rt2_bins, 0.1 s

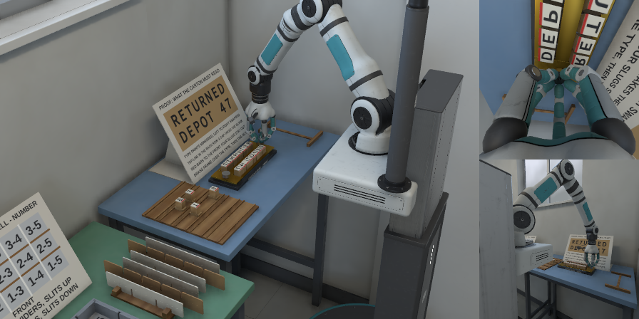R 530 -192 63, 0 0 -100, 71 -71 0, 16, tips 0 -16 146, 16 -5 146, 10 13 146, -9 13 146, -15 -5 146. Base. Camera -392 1678 1220, 41 -76 -51, -88 -47 -1

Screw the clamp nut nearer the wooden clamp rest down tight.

0 128 128 128 128 128 167 227 128 128 128 128 128 128 128 128 128 128 128 128 128 128 128 128 128 128
